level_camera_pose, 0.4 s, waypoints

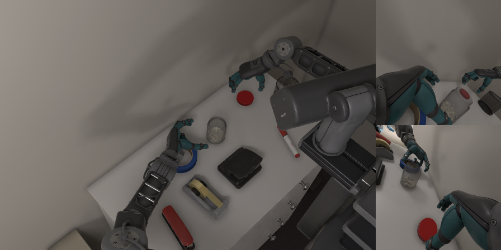R 219 1170 885, -2 100 -1, -100 -2 -1, 82, tips 15 -2 125, 23 95 125, 6 96 125, -10 40 66. L 36 1170 692, 79 43 44, 48 0 -87, 90, tips 15 6 124, 24 -99 125, 6 -99 125, -10 -40 66. Camera 1240, 0 85 53, 100 -1 0
R555793471498600499400498499082t500500500i500500500m500500500r500500500 L509792423579543544548500413090t500500500i500500500m500500500r500500500

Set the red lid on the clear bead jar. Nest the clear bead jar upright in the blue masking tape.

R556806472500600500400500497082 L524797429580543542546501411090i500501500m500499500
